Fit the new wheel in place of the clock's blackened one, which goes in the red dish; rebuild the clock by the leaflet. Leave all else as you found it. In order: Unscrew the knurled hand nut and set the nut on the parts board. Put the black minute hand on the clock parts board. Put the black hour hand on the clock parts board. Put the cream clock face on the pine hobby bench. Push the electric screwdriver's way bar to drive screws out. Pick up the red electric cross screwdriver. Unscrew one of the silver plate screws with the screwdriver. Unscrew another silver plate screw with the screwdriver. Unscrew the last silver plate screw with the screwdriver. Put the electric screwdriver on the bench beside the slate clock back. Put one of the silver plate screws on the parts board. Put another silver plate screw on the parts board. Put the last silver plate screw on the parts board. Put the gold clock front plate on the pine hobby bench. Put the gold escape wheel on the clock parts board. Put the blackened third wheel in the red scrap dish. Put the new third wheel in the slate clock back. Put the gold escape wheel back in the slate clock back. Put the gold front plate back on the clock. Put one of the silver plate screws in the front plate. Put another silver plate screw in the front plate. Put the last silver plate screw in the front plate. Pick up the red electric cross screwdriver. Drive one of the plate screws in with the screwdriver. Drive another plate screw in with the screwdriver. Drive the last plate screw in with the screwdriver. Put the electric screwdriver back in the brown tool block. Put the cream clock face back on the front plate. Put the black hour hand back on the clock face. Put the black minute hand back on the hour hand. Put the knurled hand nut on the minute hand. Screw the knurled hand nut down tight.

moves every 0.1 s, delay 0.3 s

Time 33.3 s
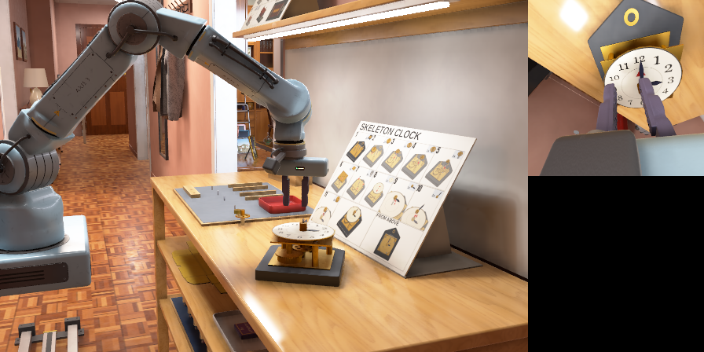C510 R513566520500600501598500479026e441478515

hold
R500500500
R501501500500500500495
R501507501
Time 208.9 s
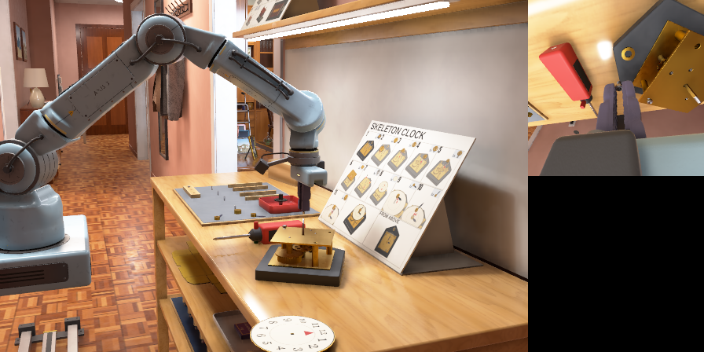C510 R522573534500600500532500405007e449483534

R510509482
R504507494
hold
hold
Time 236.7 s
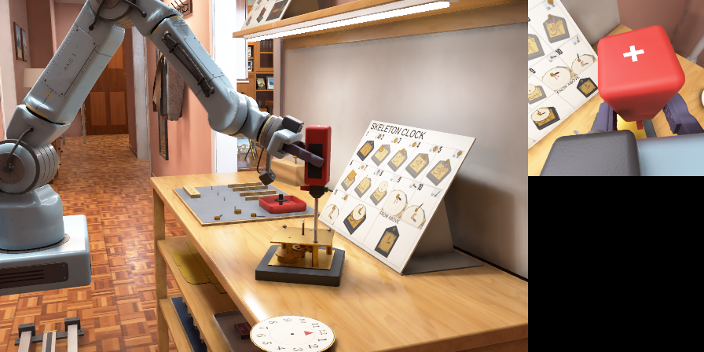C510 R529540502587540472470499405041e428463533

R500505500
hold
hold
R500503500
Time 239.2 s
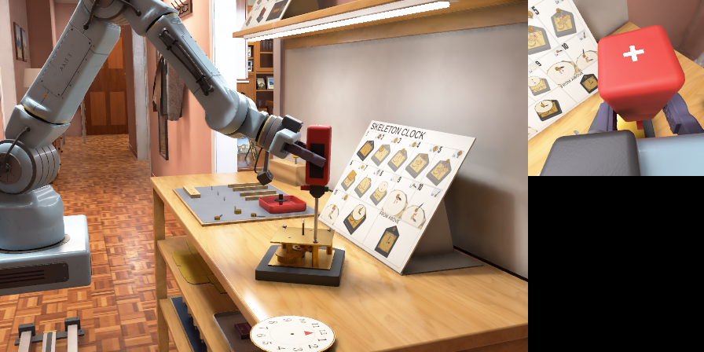C510 R529540503589541481479500402041e426463527

hold
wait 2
R500491501
R502483505500501500500
R509485517500503499500
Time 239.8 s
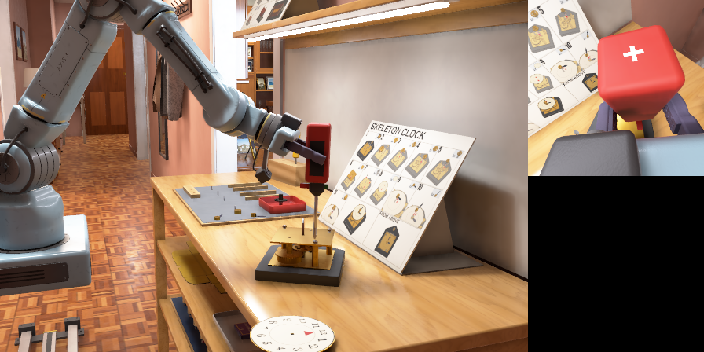C510 R529539503590541483482500402041e425462526

R516494529500506499500
R520500535500507500500
R519500534499507500500
R513505524499505500500
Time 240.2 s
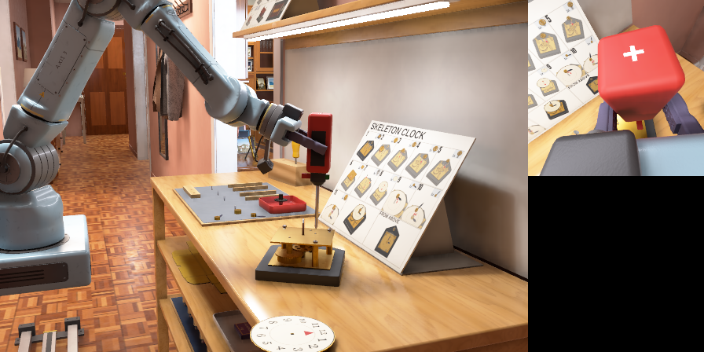C510 R530534506589541482480500402041e424461529

R506512513e510508513
R501510502500501500500e506505500
hold
hold
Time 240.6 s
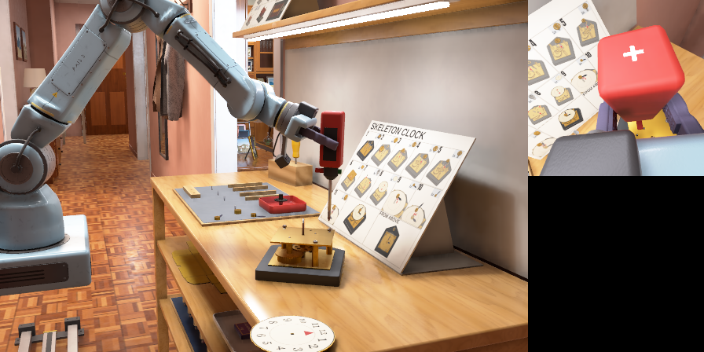C510 R538535519587541473471500404041e430465546

hold
hold
hold
R499503500
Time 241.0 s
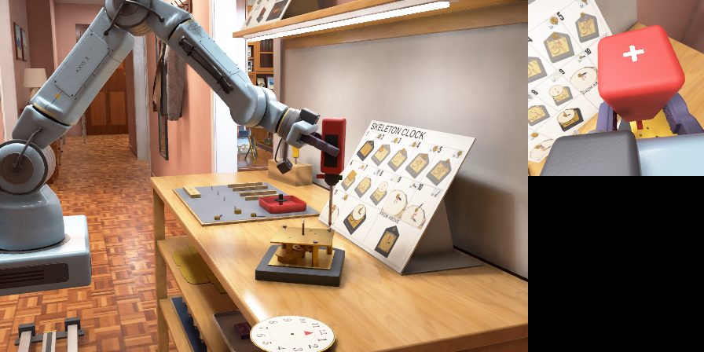C510 R538538520587541473470500405041e431466546

R499506500
R500507500
R500506500
hold
hold
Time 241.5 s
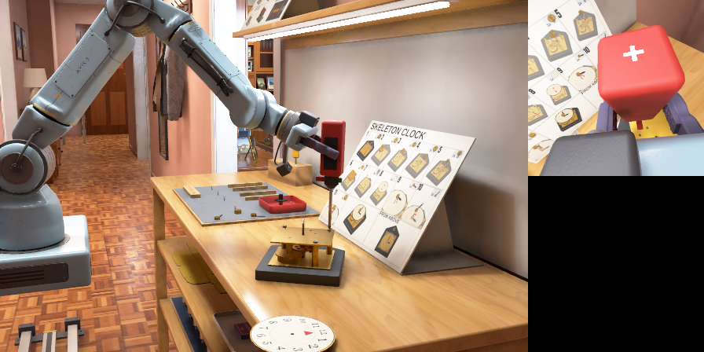C510 R538540520587541472470499405041e432467546

hold
hold
hold
hold
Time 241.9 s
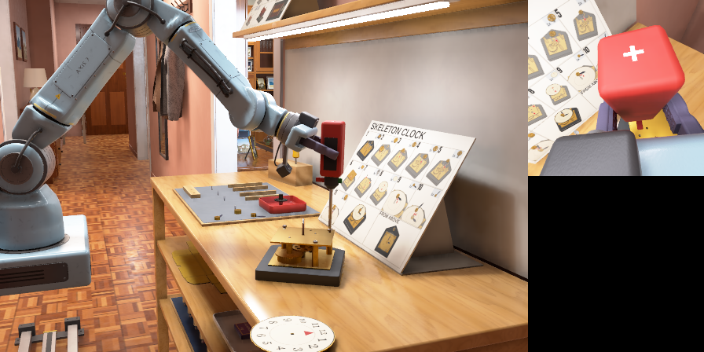C510 R538540520587540472470499405041e432467546

hold
hold
hold
hold
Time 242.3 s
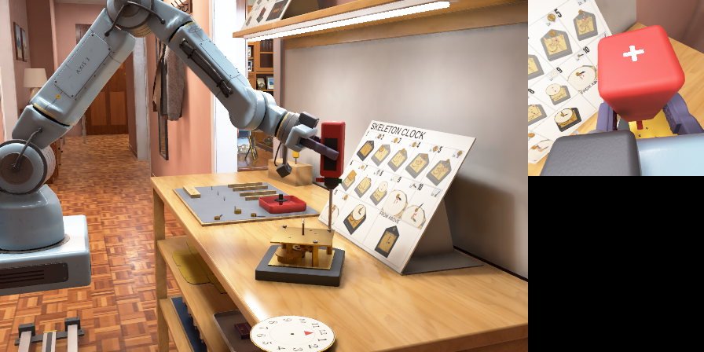C510 R538540520587540472470499405041e432467546

hold
hold
hold
hold
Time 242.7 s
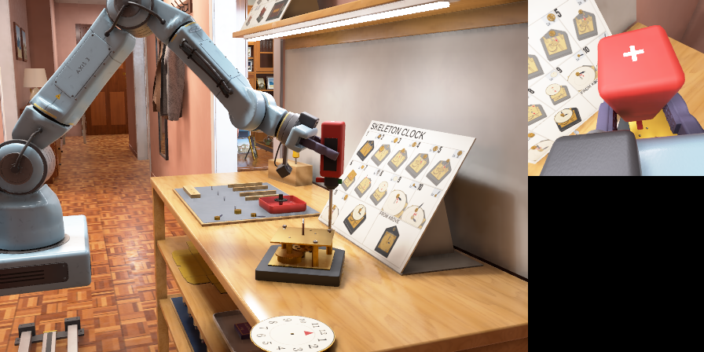C510 R538540520587540472470499405041e432467546

hold
hold
hold
hold
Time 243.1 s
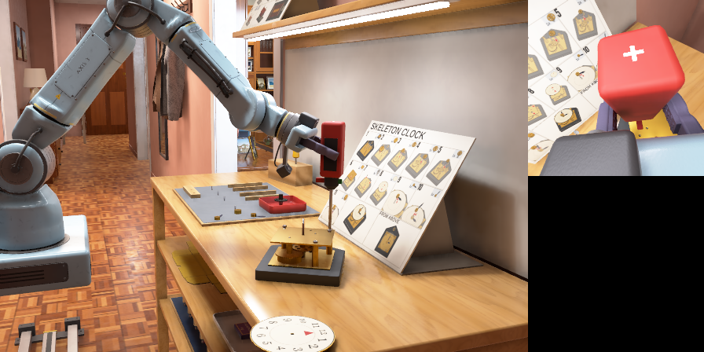C510 R538540520587541472470499405041e432467546

hold
R500504500
hold
hold
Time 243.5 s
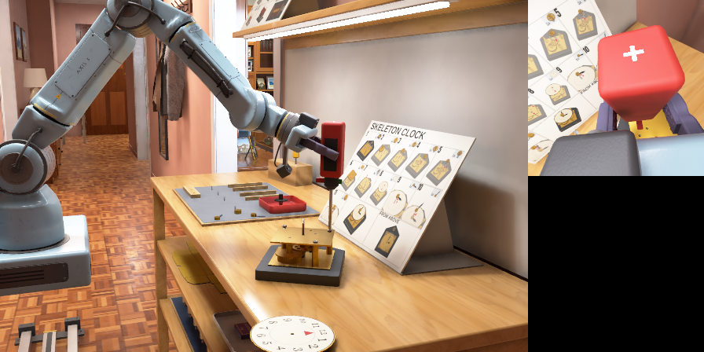C510 R538540520587541472470499405041e432467546

R501505501
hold
R500504500
R500504500
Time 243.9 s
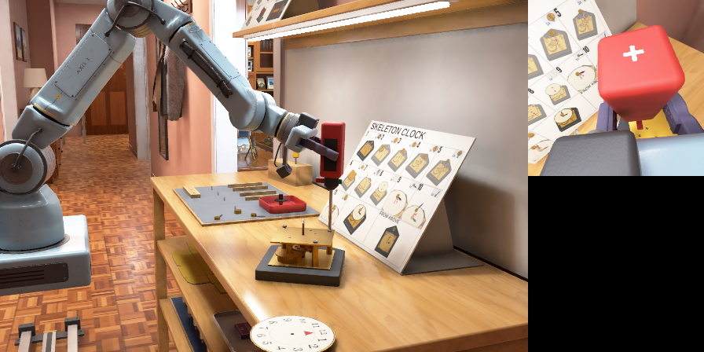C510 R538540520587540472470499405041e432467546

hold
hold
hold
hold
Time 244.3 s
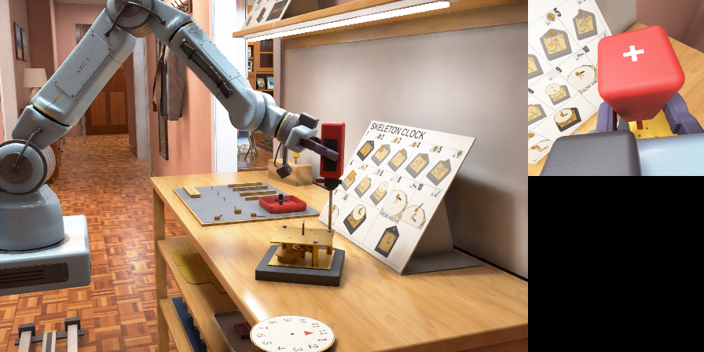C510 R538540520587540472470499405041e432467546

hold
hold
R500505500
hold
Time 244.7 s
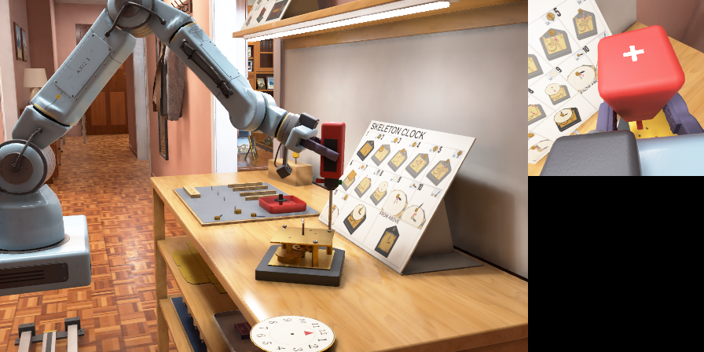C510 R538540520587541472470499405041e432467546

R500504500
hold
hold
hold
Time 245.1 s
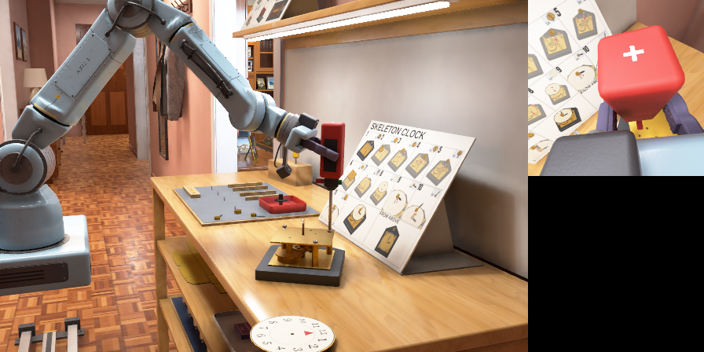C510 R538540520587540472470499405041e433467546

hold
hold
R501504501
hold
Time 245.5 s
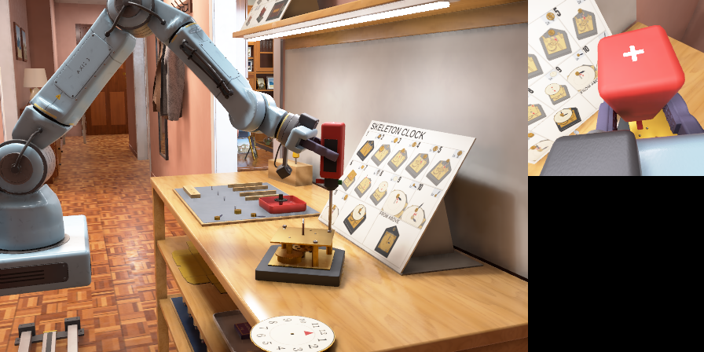C510 R538540520587540472470499405041e432467546

R500504500
hold
hold
hold
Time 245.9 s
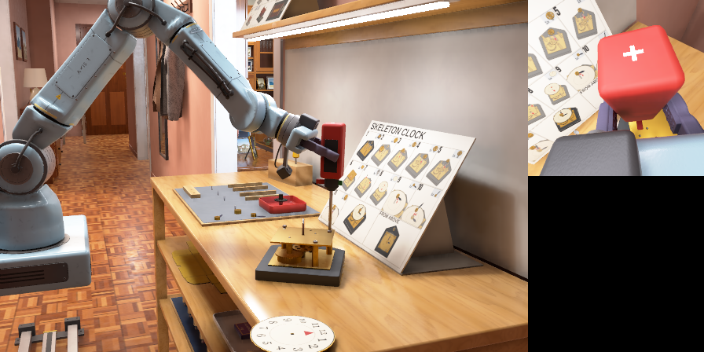C510 R538541520587541472470499405041e433467546

hold
hold
hold
hold
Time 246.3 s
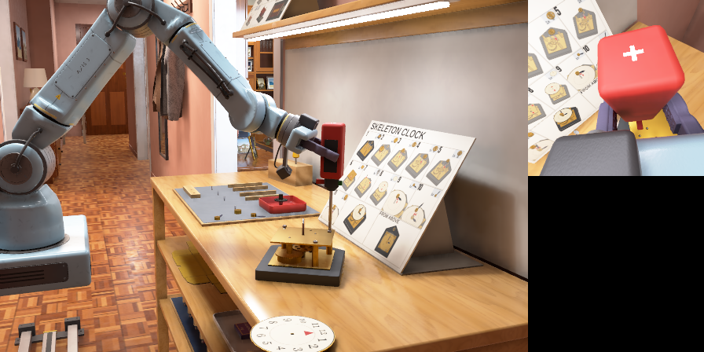C510 R538541520587541473471499404041e433467546

hold
hold
hold
R500503500501500500500
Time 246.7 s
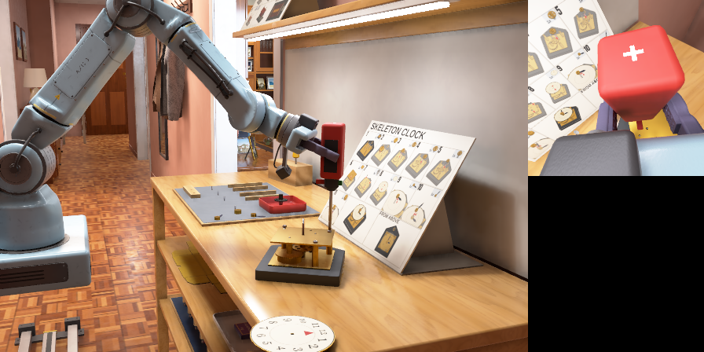C510 R538541520588541474472500404041e432467545

R499501501501497500500
R499499501501495501500
R499497501500495501500
R499496501500495500500
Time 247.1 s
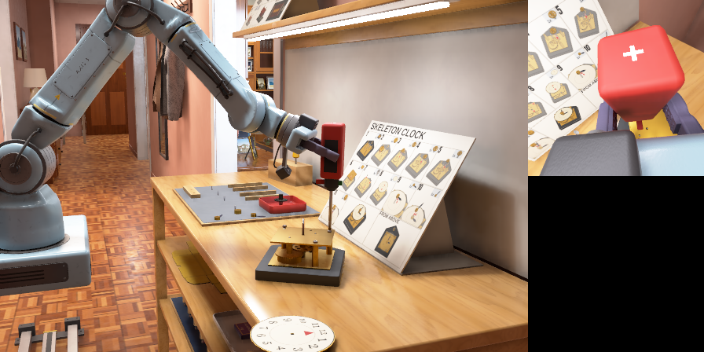C510 R538541520588540475473500404041e432467544

R499495501500496500500
hold
R499498501500499500500
R499499500
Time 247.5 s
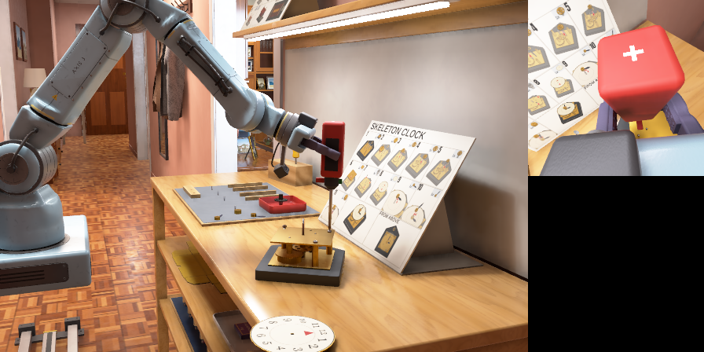C510 R538540520589541482480500402041e431466539

hold
hold
hold
R499491500
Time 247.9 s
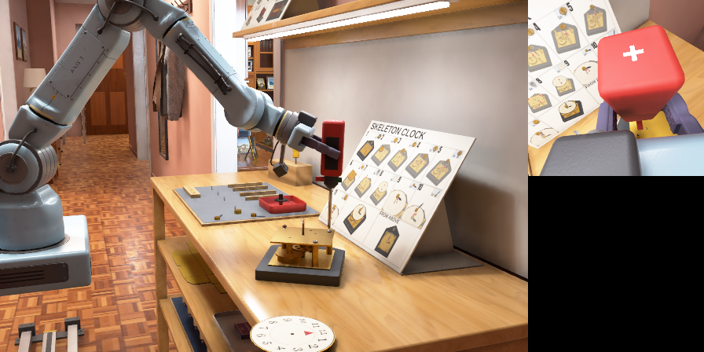C510 R538539520590541483481500402041e430465538

R497485501
R487486503500502500500
R476494506500504500500
R465497510499505500500
R459499511499507500500
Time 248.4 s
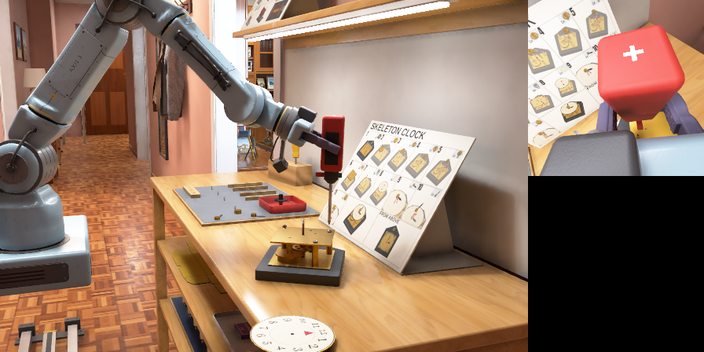C510 R537536520590541483481500402041e428464538

R462501510500506500500
R472504508500504500500
R486509503500502500500
R495511502500501500500
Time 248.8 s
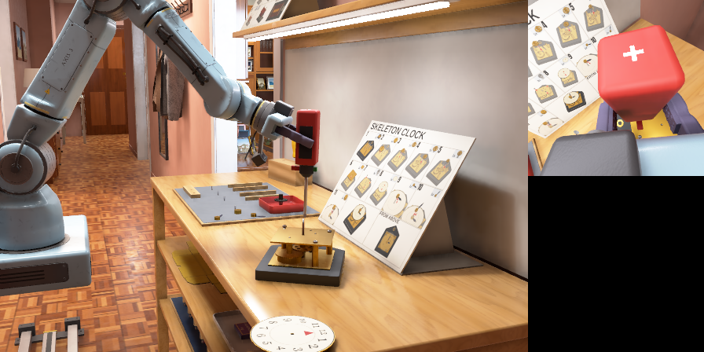C510 R523534524588541476474500403041e419458545

R499508500
hold
hold
hold
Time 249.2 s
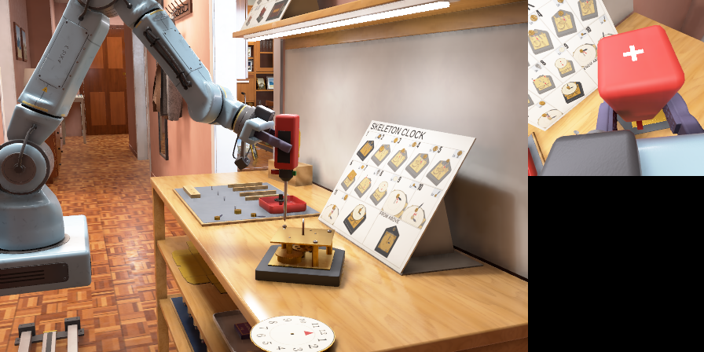C510 R516538526587541473470500405041e416457547

R500502500
R500505500
R500506500
R500505500
R500505500
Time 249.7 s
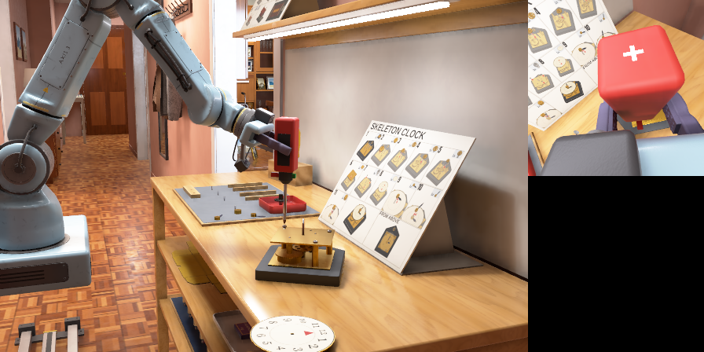C510 R515539526587541473470500405041e417457547

hold
hold
R501505500
hold
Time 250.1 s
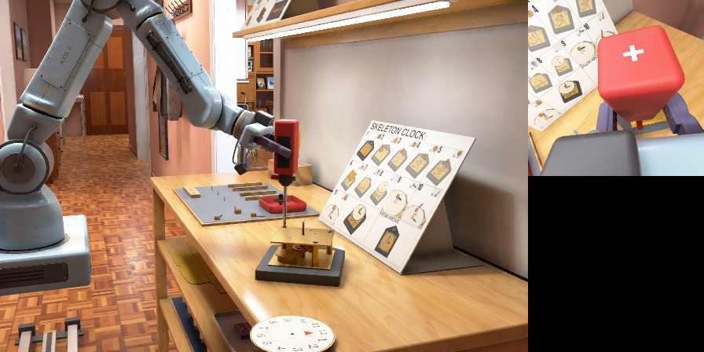C510 R515540526587541473470500405041e418458547

R501504500
hold
hold
hold
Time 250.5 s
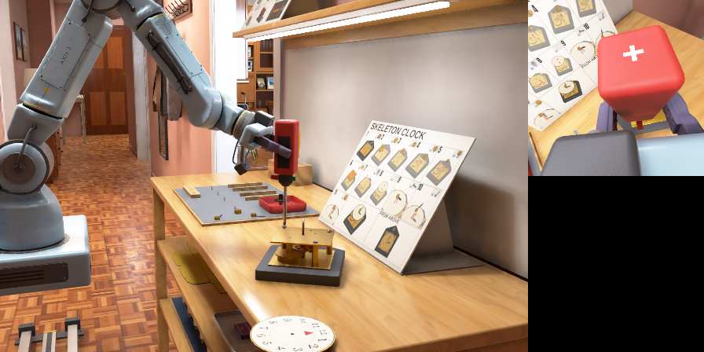C510 R515540526587541473470500405041e418458547

hold
hold
hold
hold
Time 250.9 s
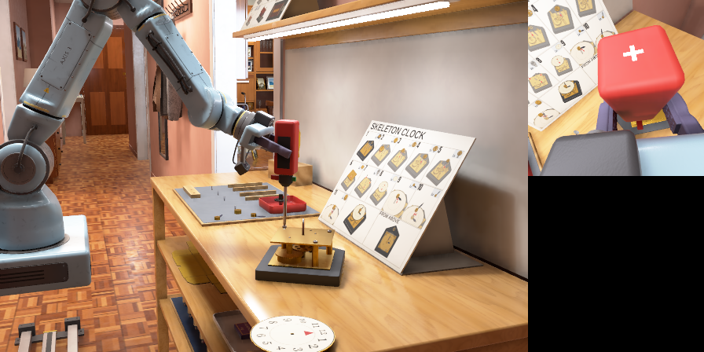C510 R515540526587541472470500405041e418458547

hold
hold
hold
R500504500
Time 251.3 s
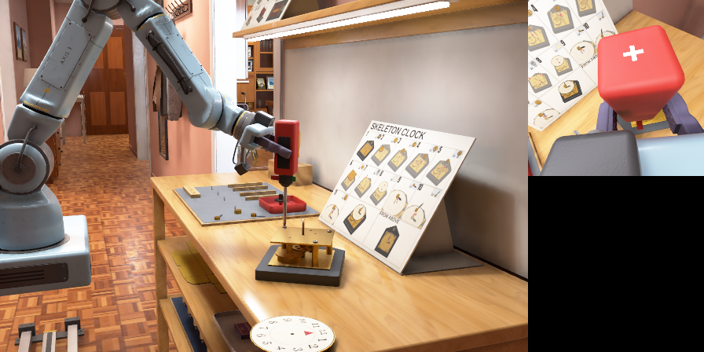C510 R515540526587541472470500405041e418458547

hold
hold
hold
hold
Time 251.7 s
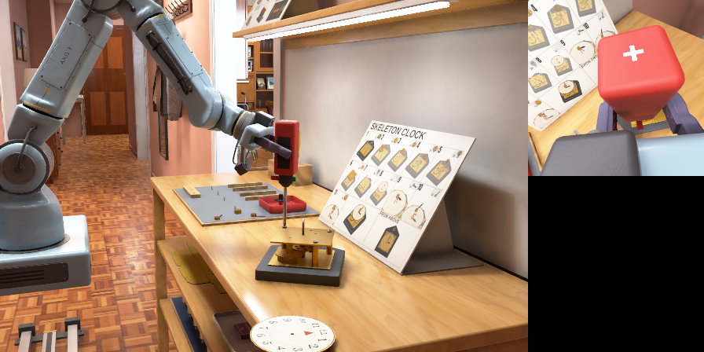C510 R515540526587541473470500405041e418458547

hold
hold
hold
hold
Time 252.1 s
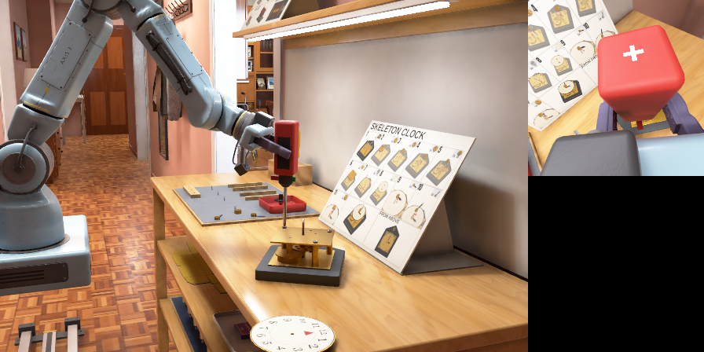C510 R515540526587541473470500405041e418458547

hold
R501504500
hold
hold
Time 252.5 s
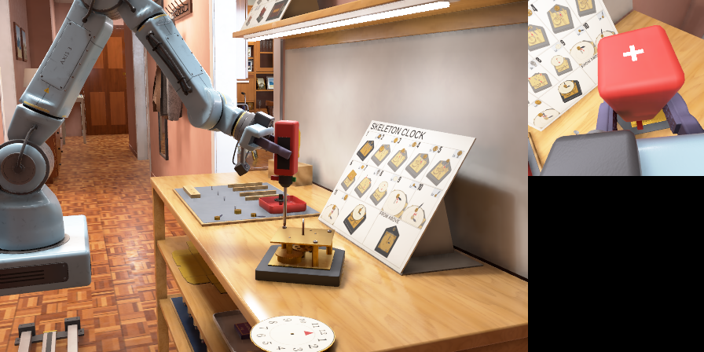C510 R515540526587541473470500405041e418458547

hold
hold
hold
hold
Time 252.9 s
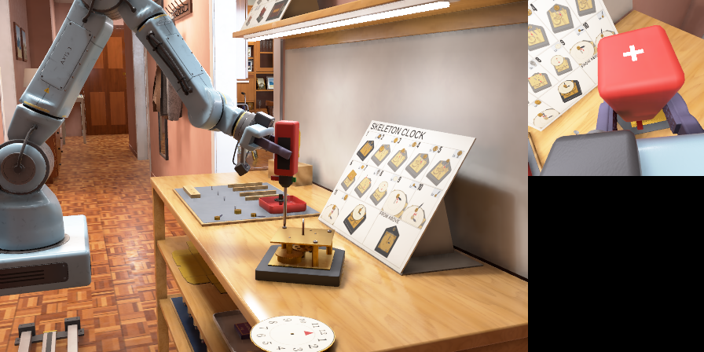C510 R516540526587541473470500405041e418458547

hold
hold
hold
hold
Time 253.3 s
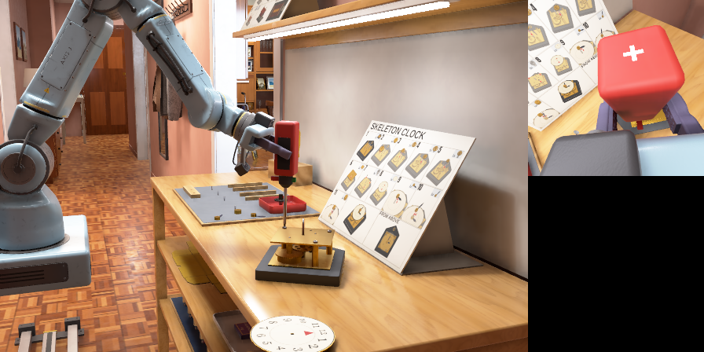C510 R516540526587541473470500405041e418458547

R500504500
hold
hold
hold
